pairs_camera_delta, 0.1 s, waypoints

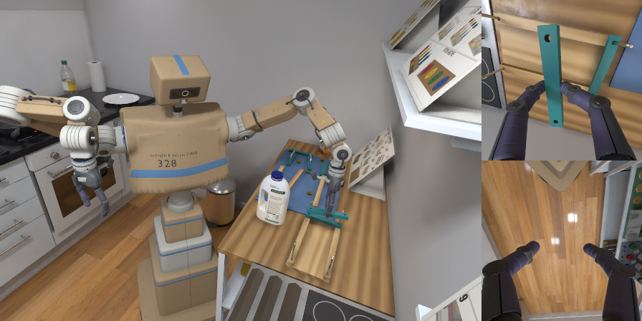R -447 144 850, -7 87 49, 86 30 -41, 62, tips 0 -40 146, 0 39 147. L 340 191 1085, -11 94 32, 19 -30 94, 15, tips 0 4 147, 0 -27 153. Base. Camera 837, 7 -86 -50

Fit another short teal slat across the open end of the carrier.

R: rotation rx=+0.0 ry=+0.0 rz=+0.1 grip=+1 thumb thumb_x=+0 thumb_y=+0 thumb_z=+0 index index_x=+0 index_y=+1 index_z=+0 | L: position x=+0 y=+0 z=+0 rotation rx=-0.1 ry=-0.7 rz=-0.6 grip=-15 thumb thumb_x=+0 thumb_y=-14 thumb_z=-7 index index_x=+0 index_y=+31 index_z=-10 | base forward=+0 left=-1 turn_left=-5.5
